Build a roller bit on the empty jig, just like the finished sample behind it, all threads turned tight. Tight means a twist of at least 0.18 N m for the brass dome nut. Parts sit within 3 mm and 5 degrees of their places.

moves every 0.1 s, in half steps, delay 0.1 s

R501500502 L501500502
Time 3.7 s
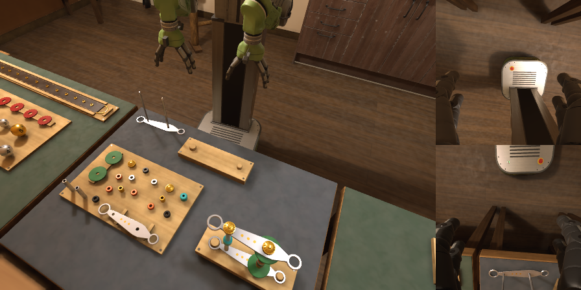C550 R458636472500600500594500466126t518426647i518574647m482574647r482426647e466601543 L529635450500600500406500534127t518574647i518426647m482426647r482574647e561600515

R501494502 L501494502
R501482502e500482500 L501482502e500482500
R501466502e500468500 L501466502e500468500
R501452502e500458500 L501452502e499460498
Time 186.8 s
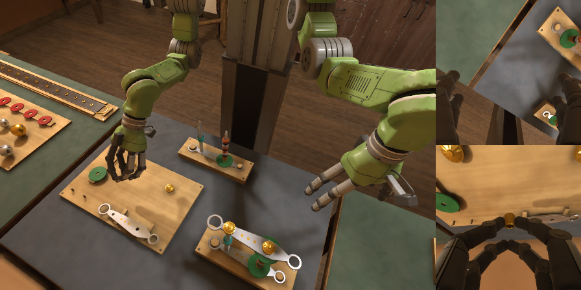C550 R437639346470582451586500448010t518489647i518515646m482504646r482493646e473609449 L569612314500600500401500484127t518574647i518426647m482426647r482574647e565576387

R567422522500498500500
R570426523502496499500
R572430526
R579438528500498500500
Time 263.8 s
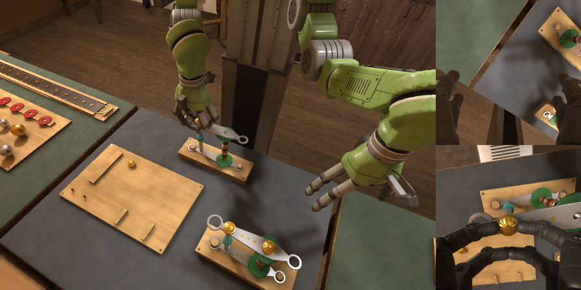C550 R484625377500600500580500441019t518483631i518518631m482505629r482495629e476586449 L569612314500600500401500484127t518574647i518426647m482426647r482574647e565577386

R495502506500518500500
hold
Rt500521486i499467474
R496502505500506500500
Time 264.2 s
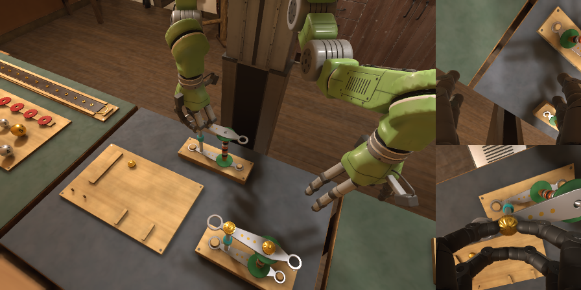C550 R484625377500600500572500431019t518483631i518518631m482505629r482495629e476587450 L569612314500600500401500484127t518574647i518426647m482426647r482574647e565577386

R493502508500532500500
R492502509500554500500
R493504508500542500500
R495504506498518501500i499467474
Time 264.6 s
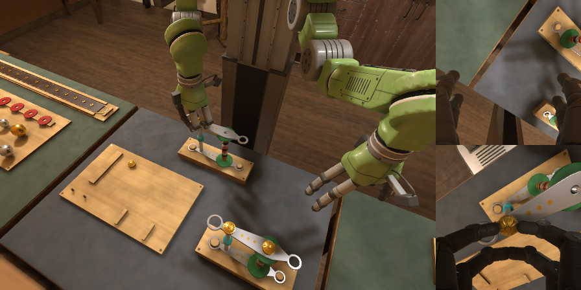C550 R483625378500600500552500414019t517483631i518518631m482505629r482495629e476589450 L569612314500600500401500484127t518574647i518426647m482426647r482574647e565577386

Ri499468474
R497504502500502500500i498467474
Ri498467474
Ri498467474
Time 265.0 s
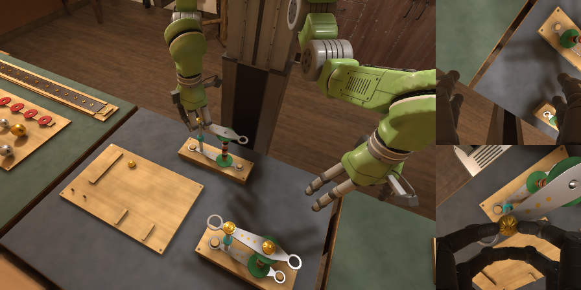C550 R483625378500600500550500414019t517482631i518518631m482505629r482495629e476589450 L569612314500600500401500484127t518574647i518426647m482426647r482574647e565577386

Ri498467474
R498502504i498467474
R498500504t501517489i498473482m500478483r500521484
Rt501506497i499489495m500491495r500508495
Rt500499500i500500501m500499500r500501500
Rt500499500i500501500m500501500r500499500
Rt500498500i500502500m500502500r500499500
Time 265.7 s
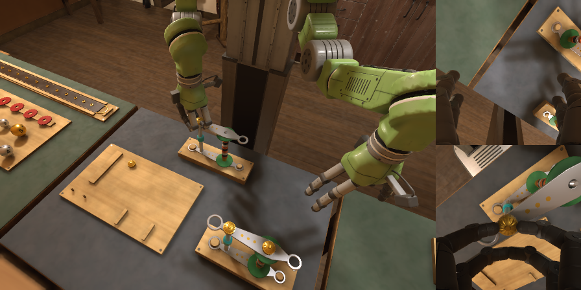C550 R483625378500600500550500414020t517482631i518518631m482505630r482494629e476589450 L569612314500600500401500484127t518574647i518426647m482426647r482574647e565577386

Rt500497499i500502499m500502499r500498499
Rt500494500i500505500m500506500r500493500
Rt500490501i500511499m500517500r500483500
Rt501494501m500516501r500484501
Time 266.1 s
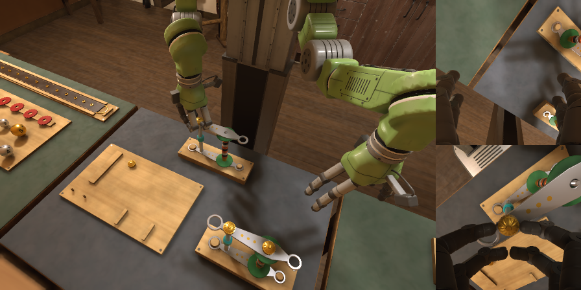C550 R483626378500600500550500413029t517477631i518522631m482510630r482490629e476589450 L569612314500600500401500484127t518574647i518426647m482426647r482574647e565577386

R500498503t501499500i500504500
Ri500498500
Rt500502499i500496500m500502500
hold
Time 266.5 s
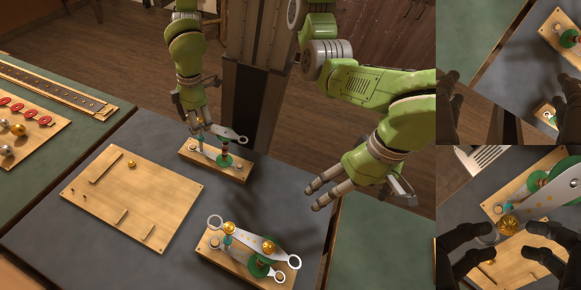C550 R483625378500600500550500413038t518474631i518528631m482524631r482476630e476589450 L569612314500600500401500484127t518574647i518426647m482426647r482574647e565577386

Ri500498500
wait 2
R496486501500494500500
R489472498500484500500i500501500m500501500r500498500
R466466491500462500500
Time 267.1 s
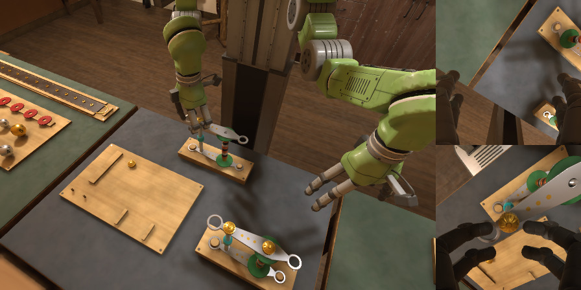C550 R482623378500600500553500415035t518474631i518525631m482525631r482476630e476588450 L569612314500600500401500484127t518574647i518426647m482426647r482574647e565577386

R441466482500442500500
R420478477500426500500
R411494475498414501500
R412516476498408501500
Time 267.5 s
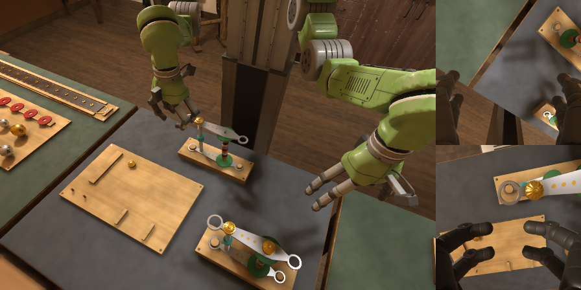C550 R469618373500600500585500448036t518474631i518526631m482526631r482474630e475580447 L569612314500600500401500484127t518574647i518426647m482426647r482574647e565577386

R419536479498408501500
R428554484498406501500
R436568488498406501500e488510487
R443578491498408501500e487512490
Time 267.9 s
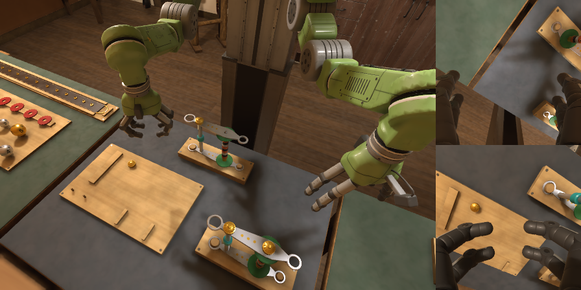C550 R452627369501600501599499515036t518474631i518526631m482526631r482474630e471579442 L569612314500600500401500484127t518574647i518426647m482426647r482574647e565577386

R448584494497408502500
R452588499497410502500
R456588501498414501500
R461580502498426501500
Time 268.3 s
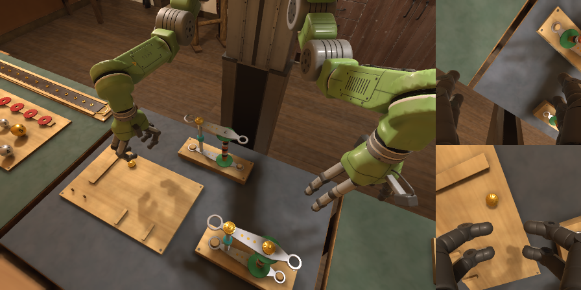C550 R440645367501600501567499574036t518474631i518526631m482526631r482474630e469582439 L569612314500600500401500484127t518574647i518426647m482426647r482574647e565577386

R468566501497440502500
R480546503497458502500
R488528504498474501500
R494514502
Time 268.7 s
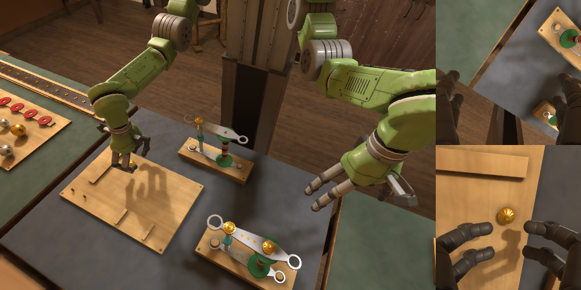C550 R434658367500600500533500594036t518474631i518526631m482526631r482474630e466586437 L569612314500600500401500484127t518574647i518426647m482426647r482574647e565577386

R498502501
hold
hold
R502514503500498500500
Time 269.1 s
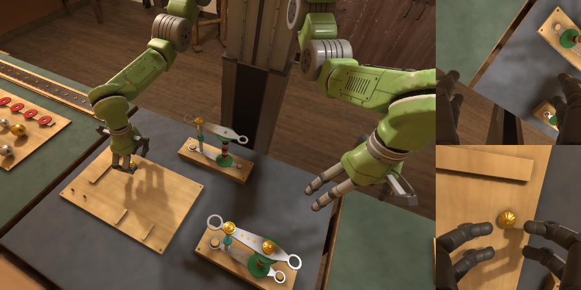C550 R434659367500600500530500595036t518474631i518526631m482526631r482474630e466586437 L569612314500600500401500484127t518574647i518426647m482426647r482574647e565577386

R504530502500496500500
R504532502500496500500
R502526503
R501514502
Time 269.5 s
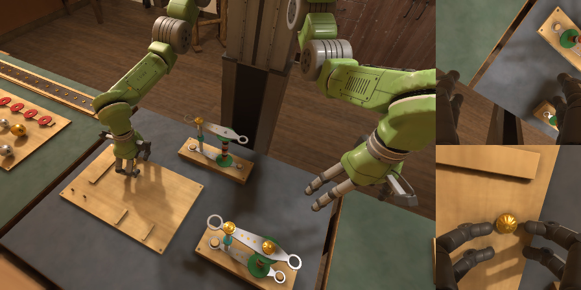C550 R435665367500600500528500596036t518474631i518526631m482526631r482474630e466588436 L569612314500600500401500484127t518574647i518426647m482426647r482574647e565577386

hold
hold
Rt500503500i500497500m500497500r500502500
Rt500505500i500495500m500495500r500505500
hold
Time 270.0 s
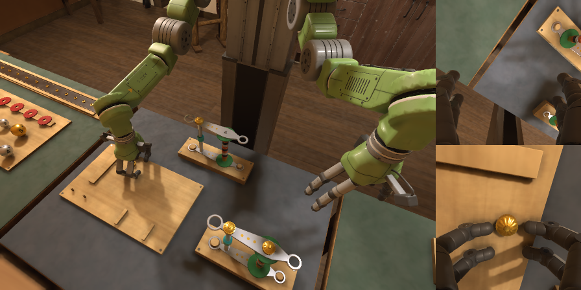C550 R435666367500600500528500596033t518476630i518525630m482524630r482474630e466588436 L569612314500600500401500484127t518574647i518426647m482426647r482574647e565577386

Ri500495500m500495500r500505500
Rt500502500i500495500m500495500r500504500
Rm500495500r500504500
Rt500502500i500495500m500495500r500504500
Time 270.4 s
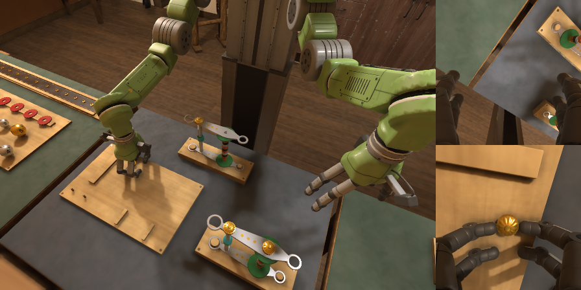C550 R435666367500600500528500596024t518480630i518519630m482518630r482480630e466588436 L569612314500600500401500484127t518574647i518426647m482426647r482574647e565577386

Rt500498500i500501500m500495500r500504500
Ri500501500m500495500r500504500
Rm500495500r500504500
Rm500495500r500504500
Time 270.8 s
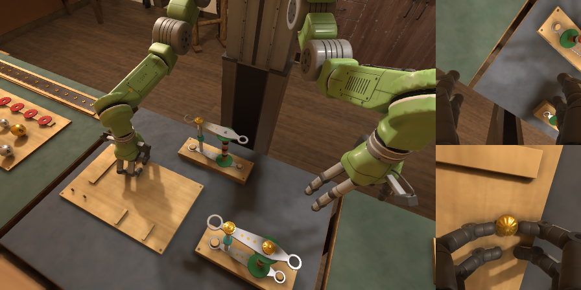C550 R435666367500600500528500596025t518478630i518519630m482513630r482485630e466588436 L569612314500600500401500484127t518574647i518426647m482426647r482574647e565577386

Rm500495500r500504500
Rm500495500r500504500
Rm500495500r500504500
Rr500504500
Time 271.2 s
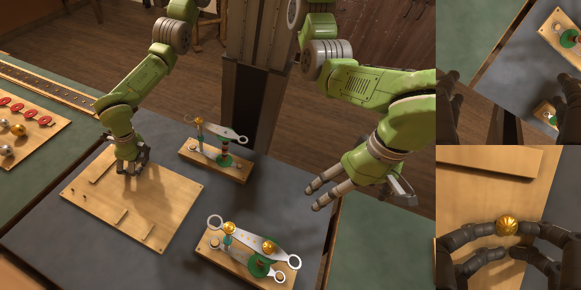C550 R435666367500600500528500596025t518478630i518519630m482507630r482489630e466588436 L569612314500600500401500484127t518574647i518426647m482426647r482574647e565577386

Rr500504500
Rr500505500
Rt500504500r500501500
Rt500506499i500496499m500496498r500503498
Rt500507499i500494498m500494497r500505497
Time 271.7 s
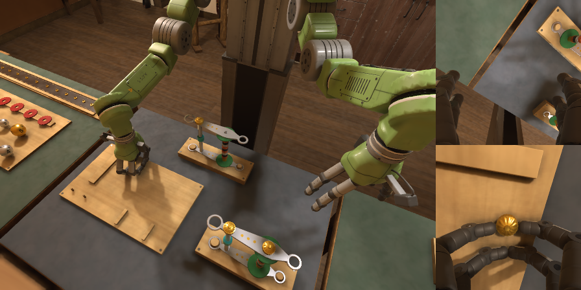C550 R435666367500600500528500596023t518481630i518519630m482505631r482492631e466588436 L569612314500600500401500484127t518574647i518426647m482426647r482574647e565577386

hold
Ri500493498m500494497
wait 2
R501484504500498500500
R505466504500494500500
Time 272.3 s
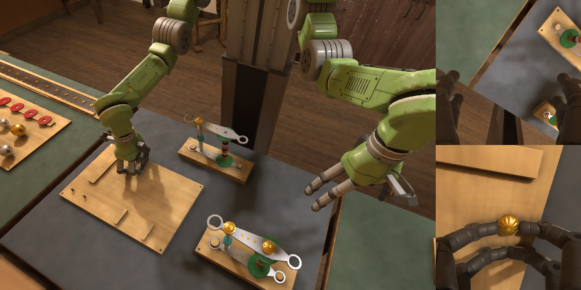C550 R435665367500600500528500596021t518482631i518519631m482504630r482492630e466588436 L569612314500600500401500484127t518574647i518426647m482426647r482574647e565577386

R519442506498476501500
R538424511500456500500
R552418516500440500500
R559416515500430500500
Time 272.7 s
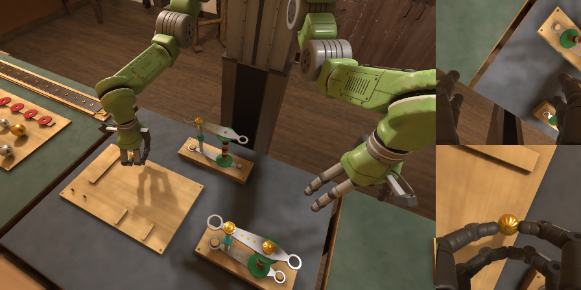C550 R440652369500600500505500600021t518482631i518519631m482504630r482492630e468585440 L569612314500600500401500484127t518574647i518426647m482426647r482574647e565577386

R562416516502424499500e517478522
R562414516502422499500e513490518
R564418515502420499500e511496514
R568422517502418499500e510494510
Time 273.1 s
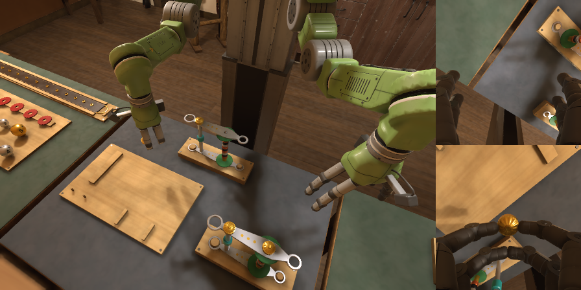C550 R454634372499600499451501587021t518482631i518519631m482504630r482492630e472580446 L569612314500600500401500484127t518574647i518426647m482426647r482574647e565577386

R576432518502414499500e510494507
R585444516502410499500e509492506
R595464513503410500500e510494503
R601480511502412499500e510494500
